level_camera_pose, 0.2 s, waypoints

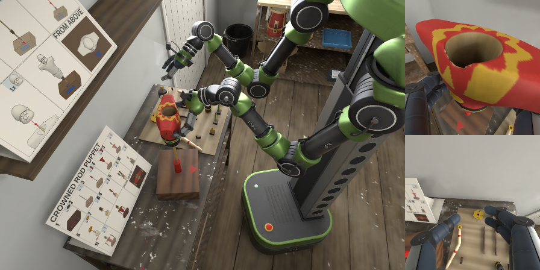R -185 778 926, -70 71 8, 11 0 99, 43, tips 0 -31 146, 12 30 146, -12 30 147. L -137 750 613, -73 49 -47, -54 1 84, 78, tips 0 49 145, 12 -48 146, -12 -45 147. Base. Camera 1877, -3 80 60, 100 4 0
R454694482430571508511500599043t500500500i500500500m500500500 L466688403427549453446501584078t500500500i500500500m500500500 B500500500

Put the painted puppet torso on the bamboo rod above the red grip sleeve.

L466691403427550453446501584063t500473497i500523498m500521498
